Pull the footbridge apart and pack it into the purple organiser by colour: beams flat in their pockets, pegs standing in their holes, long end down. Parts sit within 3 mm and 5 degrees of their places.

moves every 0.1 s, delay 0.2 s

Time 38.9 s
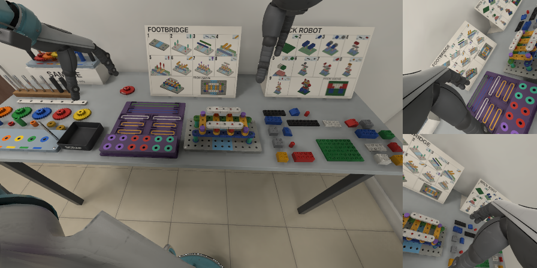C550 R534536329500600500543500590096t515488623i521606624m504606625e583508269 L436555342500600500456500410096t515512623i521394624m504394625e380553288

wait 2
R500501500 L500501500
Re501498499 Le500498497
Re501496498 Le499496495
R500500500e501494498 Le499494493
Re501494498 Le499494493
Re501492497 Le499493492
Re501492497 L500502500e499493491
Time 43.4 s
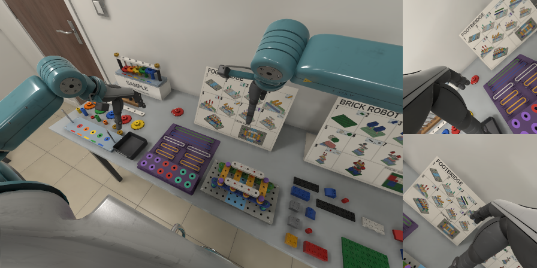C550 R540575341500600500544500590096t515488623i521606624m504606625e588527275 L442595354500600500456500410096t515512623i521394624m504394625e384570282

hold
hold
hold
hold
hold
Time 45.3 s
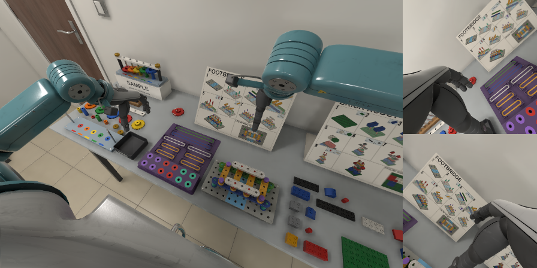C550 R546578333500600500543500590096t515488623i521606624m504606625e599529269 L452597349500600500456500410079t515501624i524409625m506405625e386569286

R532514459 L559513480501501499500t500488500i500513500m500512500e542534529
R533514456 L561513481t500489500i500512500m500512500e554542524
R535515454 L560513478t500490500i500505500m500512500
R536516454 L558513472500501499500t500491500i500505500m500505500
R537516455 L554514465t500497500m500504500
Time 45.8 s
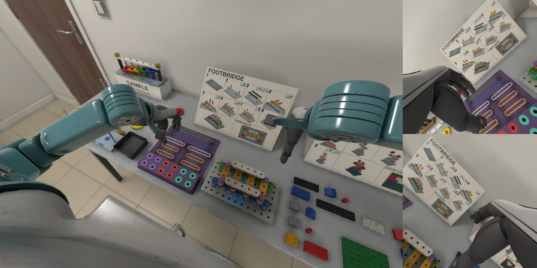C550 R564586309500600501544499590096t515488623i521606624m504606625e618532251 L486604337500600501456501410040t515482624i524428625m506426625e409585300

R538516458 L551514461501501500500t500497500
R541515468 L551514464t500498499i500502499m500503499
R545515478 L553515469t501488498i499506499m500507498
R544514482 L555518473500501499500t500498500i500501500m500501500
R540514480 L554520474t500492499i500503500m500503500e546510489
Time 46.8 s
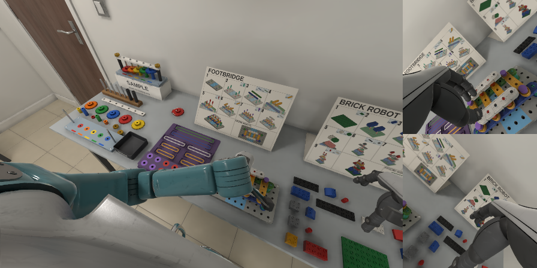C550 R602600281500600500543500590096t515488623i521606624m504606625e631538196 L536622308501600502455503411029t515475624i524431626m507431625e457603292

L500504500
hold
R500500500
L500501501
L501508502
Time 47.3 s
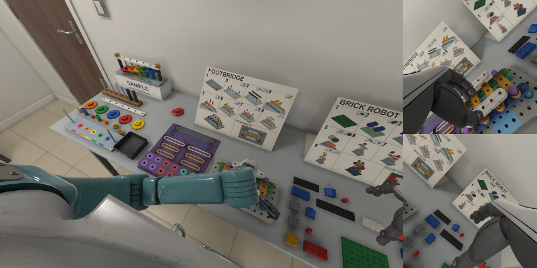C550 R605601277500600500543500590096t515488623i521606624m504606625e630538192 L537626307501600502454503411031t515476624i524430625m507431625e456603291

L502516504500499500500
L501520503
L500519501
L500514500
L500509500
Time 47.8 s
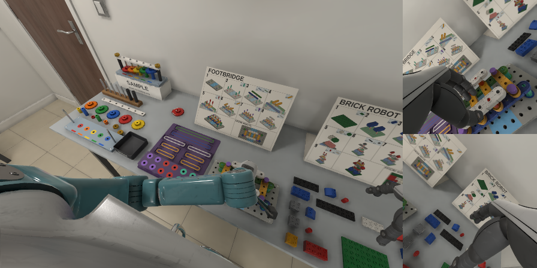C550 R605601277500600500544500590096t515488623i521606624m504606625e630538192 L537634308501600502455503411031t515476624i524430625m507431625e455604289

L500505500
hold
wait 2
Lt500495500i500505500m500505500
hold
Lt500495500i500505500m500505500
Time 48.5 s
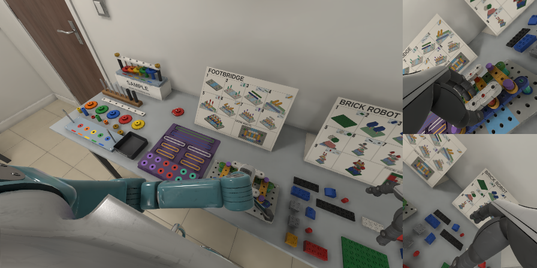C550 R605601277500600500544500590096t515488623i521606624m504606625e630538192 L537636308501600502455503411030t515476624i524430625m507431625e454605289

Lt500495500i500506500m500505500
Lt500501500i500506500m499500500
Lt501492498i499504499m499503499
Lt502483495i498506497m499507497
Lt503476492i498509496m500510496
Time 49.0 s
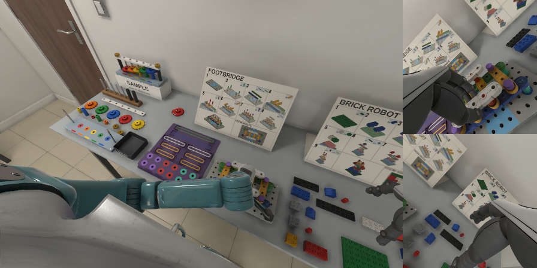C550 R605601277500600500544500590096t515488623i521606624m504606625e630538192 L538636308501600502455503411022t515473625i525437626m506435626e454605289

L500499500t502478493
L500496500t502478493i498512497m500511496
L500493500t502479493
L500492500
L500491500
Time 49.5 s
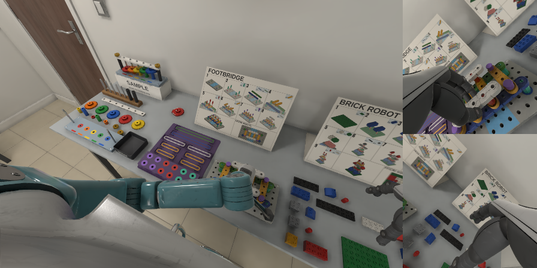C550 R605601277500600500544500590096t515488623i521606624m504606625e630538192 L537635308502600502455503411019t515470624i523436626m507436625e454605289

L500490500
L500491500e503498505
hold
hold
hold
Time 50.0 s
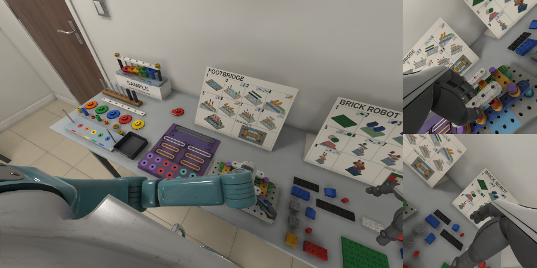C550 R605601277500600500544500590096t515488623i521606624m504606625e630538192 L538630308502600502455503411019t515470624i523436626m507437625e455604290

L497493503t501482494i499510497m499509496
L492487508t501484495i499508497m499508497
L480488521t501486496m499507497
L468495532i499507498
L459503541t501487496i499506498m500506497e455490516
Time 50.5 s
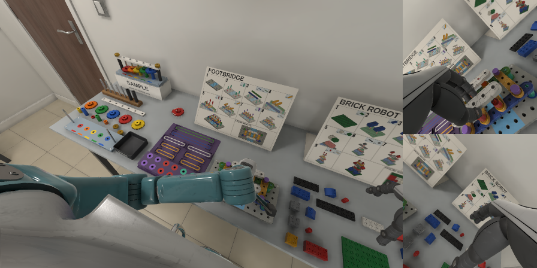C550 R605601277500600500544500590096t515488623i521606624m504606625e630538192 L535627311502600502455503411019t515471624i524437625m506436625e452603293

L456510544t500488497m500506498e451487515
L455513545e451484511
L455514544t500489497m500505498e453483508
L455514545501499500500t501489497i500505499e457481506
L455514545e462480505
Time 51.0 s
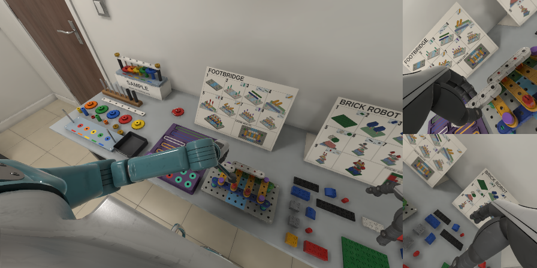C550 R605601277500600500544500590096t515488623i521606624m504606625e630538192 L513631333501600502455503411020t514471624i524437625m507436625e428596299

L455514545e466478505
L455514544
L455514544
L456515544
L457518544
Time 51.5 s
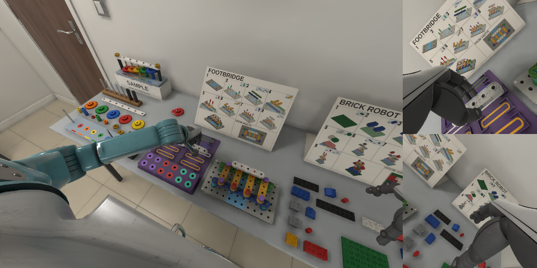C550 R605601277500600500544500590096t515488623i521606624m504606625e630538192 L490638356501600503456503410020t514471624i524436625m507436625e411585302

L459521542
L468525532
L479529521m499506498
L490527510
L497521503
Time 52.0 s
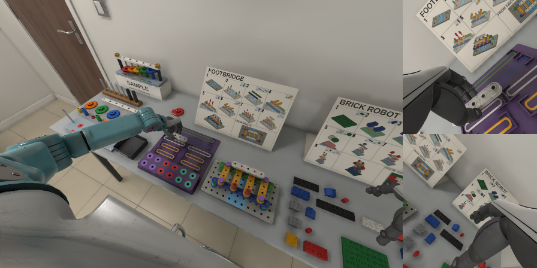C550 R605601277500600500544500590096t515488623i521606624m504606625e630538192 L469651377502600503456503410020t514471624i524436625m507436625e409582305

L500513499
hold
hold
hold
L500501500500499500500
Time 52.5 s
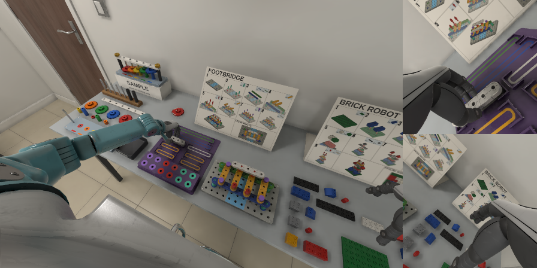C550 R605601277500600500544500590096t515488623i521606624m504606625e630538192 L468657378501600503456503410020t514471624i524436626m506436625e412584304

L500502500500498500500
L500503500
L500504500
L500504500
hold
hold
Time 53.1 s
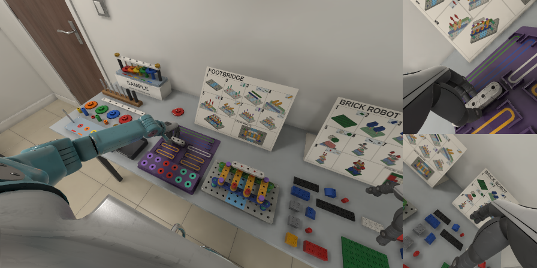C550 R605601277500600500544500590096t515488623i521606624m504606625e630538192 L468659378501600503457503410020t514471624i524436626m506436625e412585304

L500500500
Lt502489497
hold
Lt502492499i499504499m500504499
L500501500t500497500i500502500m500501500
Lt499500500i500499500m500499500
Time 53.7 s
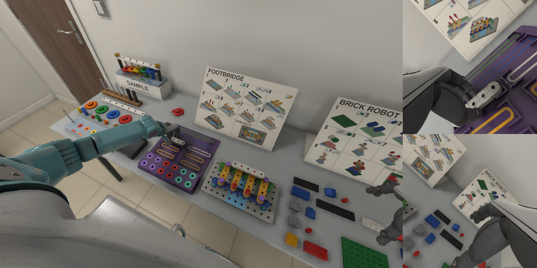C550 R605601277500600500544500590096t515488623i521606624m504606625e630538192 L468659378501600503457503410020t515471624i524436626m506436625e412585304

Lt499501500i500499500m500499500
Lt500502500i500498500m500498500
Lt500502500i500497500m500498500
Lt500504500i500496500m500496500
Li500496500
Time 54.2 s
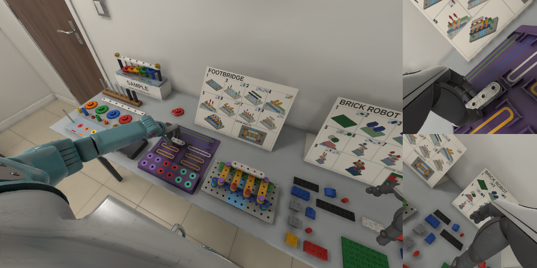C550 R605601277500600500544500590096t515488623i521606624m504606625e630538192 L468659378501600503457503410026t514474625i524433626m506433626e413585304

Lt501502500
hold
Li499500500
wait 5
L500498500
L500491500
L501483500
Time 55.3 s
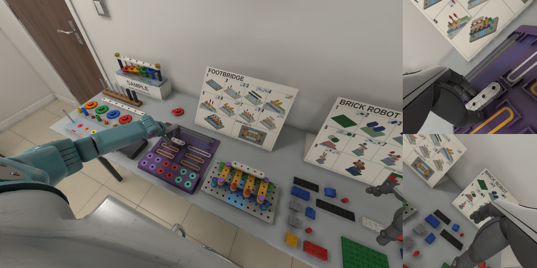C550 R605601277500600500544500590096t515488623i521606624m504606625e630538192 L468659378501600503457503410031t515477625i524430626m506430626e412585304

L506474496
L513469492
L527470482
L539474473e505504501
L547479468
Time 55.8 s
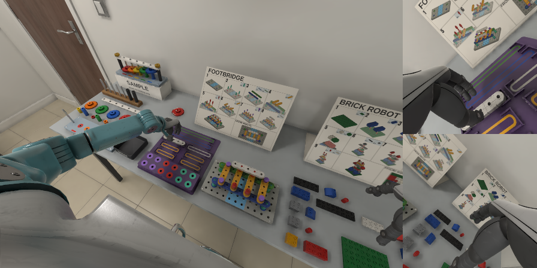C550 R605601277500600500544500590096t515488623i521606624m504606625e631538192 L474646374501600503457504410031t515477625i524430626m506430626e409582304

L550483467
L551485466500501500500
L551485466
L551486466499501500500
L550486466
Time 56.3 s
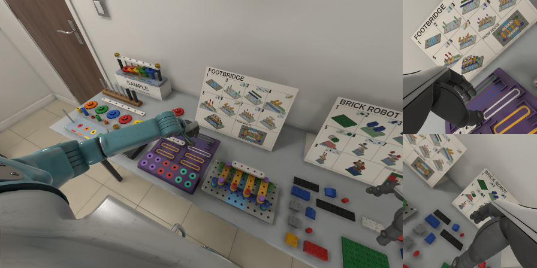C550 R605601277500600500544500590096t515488623i521606624m504606625e630538192 L500636357501600503457504410031t515477625i524430626m506430626e421590304

L550486466e542512501
L551485465e545509500
L551486466500501500500e548508498
R500500500 L550487466e549506495
L548492467e548504492
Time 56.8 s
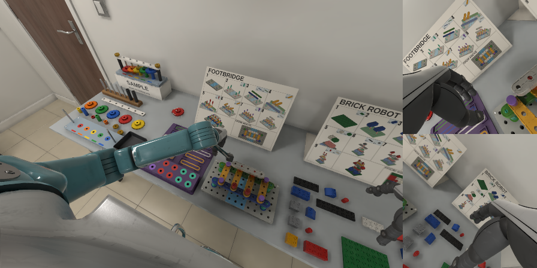C550 R605601277500600500544500590096t515488623i521606624m504606625e630538192 L524629340501600503456503410031t515477625i524430626m506430626e444597303

L544499469e543503489
L532510478
L518519488
L507522495
L501520499
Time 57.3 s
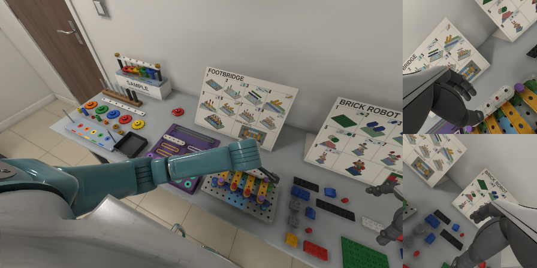C550 R605601277500600500544500590096t515488623i521606624m504606625e630538192 L545629326501600503456503410031t515477625i524430626m506430626e462598298

L500512500
hold
hold
hold
Lt500493500i500507500m500506500
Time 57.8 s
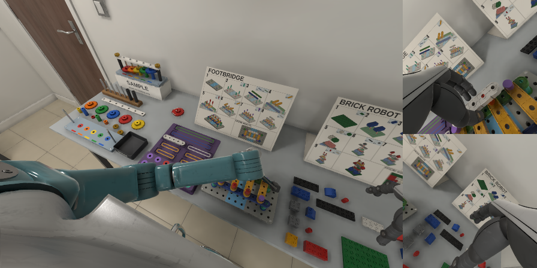C550 R605601277500600500544500590096t515488623i521606624m504606625e630538192 L546636325501600503456503410031t515476625i524430626m506430626e462600297

hold
Lt500493500i500507500m500506500
Lt500499499i500502499m500506499
Lt501491497i500506498m500504498
Lt501483495i499509497m499507497
Lt502476492i498512496m499510495
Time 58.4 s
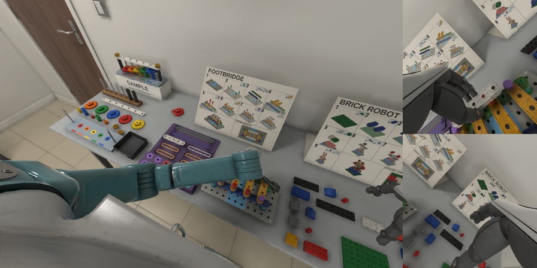C550 R605601277500600500544500590096t515488623i521606624m504606625e630538192 L546636325501600503456503410020t515472624i524436625m507436626e462600296

hold
L500499500
L500496500
L500493500
L500492500
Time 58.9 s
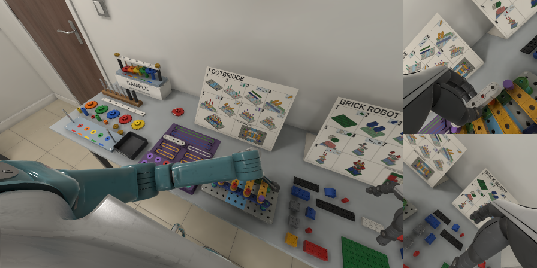C550 R605601277500600500544500590096t515488623i521606624m504606625e630538192 L546635325501600503456503410019t515470624i523437625m506436625e462599297

L500491500
L500490500
L500491500
hold
hold
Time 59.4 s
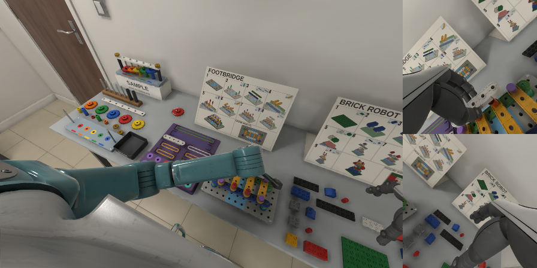C550 R605601277500600500544500590096t515488623i521606624m504606625e630538192 L546630325502600503456503410019t515470624i523437625m506436625e462599297

hold
L498492501t502481494i499510497m500509497
L494485504t502483495i499509497m500507497
L484486513t501485496i499509498
L473492522t501486496i499508498m500506497e475495514
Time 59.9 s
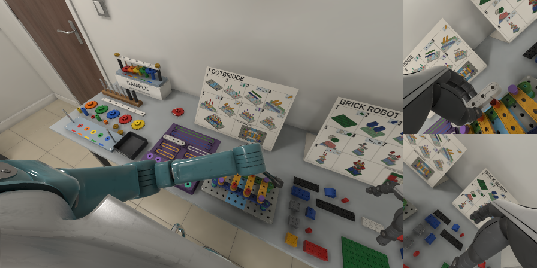C550 R605601277500600500544500590096t515488623i521606624m504606625e630538192 L544626326502600503456503410019t515471624i524437625m507436625e462598299

L463503530t501487496
L457512535t501487497i499507498m499506498
L454519536t501488497
L454520536m499505498
L455522536t502488497
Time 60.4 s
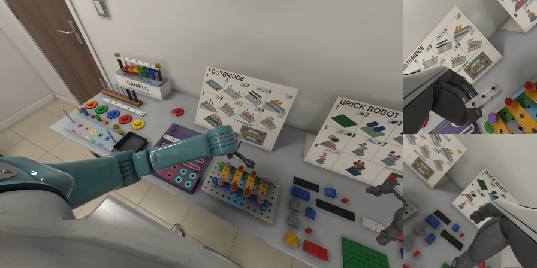C550 R605601277500600500544500590096t515488623i521606624m504606625e630538192 L523631343501600502456503410020t515471624i524437626m506436625e443596304

L456524535i499506498m500505498e463489503
L458528533
L462532530
L473535521
L484535513
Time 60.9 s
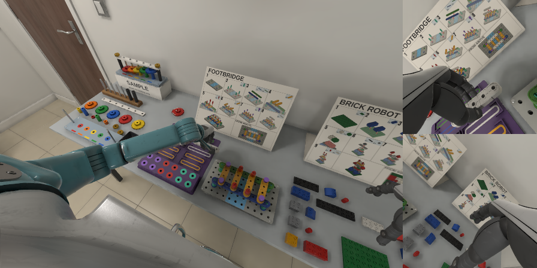C550 R605601277500600500544500590096t515488623i521606624m504606625e630538192 L502646360501600502456503410020t515471624i524437625m506436625e426592304

L494529505
L498521501
L500511500
hold
hold
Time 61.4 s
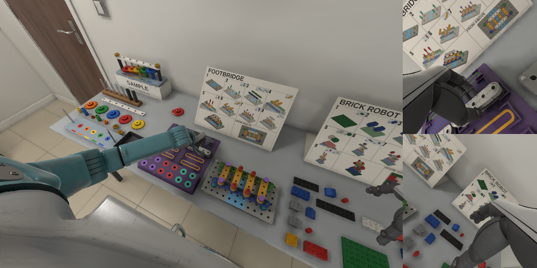C550 R605601277500600500544500590096t515488623i521606624m504606625e630538192 L499657363501600502456503410020t515471624i524437625m506436625e426594302

hold
L501501499
L501503499
L501504499
L500504500
L500503500
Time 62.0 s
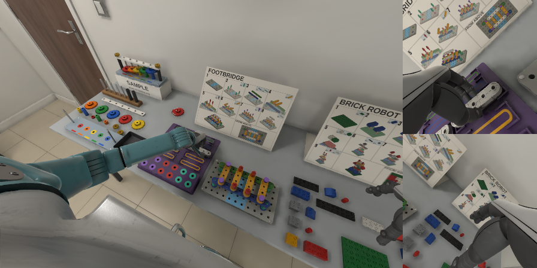C550 R605601277500600500544500590096t515488623i521606624m504606625e630538192 L499658362501600503456503410020t515471624i524437625m506436625e427594302

L500502500
L500501500
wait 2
Lt501494498i499503499m500502499
L500501500t500499500i500501500m500501500
Lt500501500i500499500m500499500
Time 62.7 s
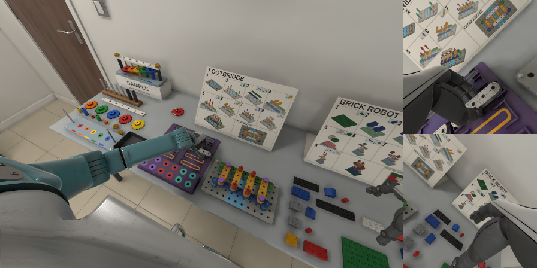C550 R605601277500600500544500590096t515488623i521606624m504606625e630538192 L499659362501600503456503410020t515471624i524437625m506436625e427594301

Lt500502500i500498500m500498500
Lt500502500i500497500m500497500
Lt500502500
Li500498500
hold
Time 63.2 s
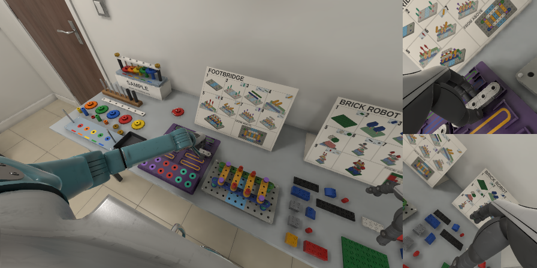C550 R605601277500600500544500590096t515488623i521606624m504606625e630538192 L499659362501600503456503410027t515475625i524433626m506433625e428595301

Lt500499500
Lt500499500
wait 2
L500495500
L500487500
L501477498
L504469495500502500500
L512466487500505500500e494492507
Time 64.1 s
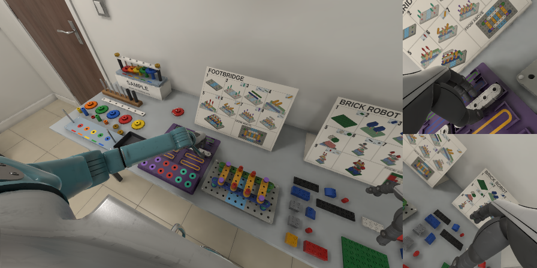C550 R605601277500600500544500590096t515488623i521606624m504606625e630538192 L499655362501600503456503410026t515474625i524432626m506433625e426593302

L522467475500508500500e499494506
L531471465500511500500e505499503
L536477458500514499500e510503501
L539481455501517499500e515505501
L540483455501518499500e518505502
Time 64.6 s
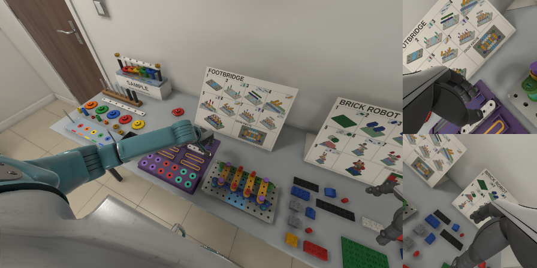C550 R605601277500600500544500590096t515488623i521606624m504606625e630538192 L510639350502600503444504417026t515474625i524432626m506433625e427592304

L540484455500518499500
L539484455500518499500
L540484455500518499500
L540484454500518499500
L539486455500517499500
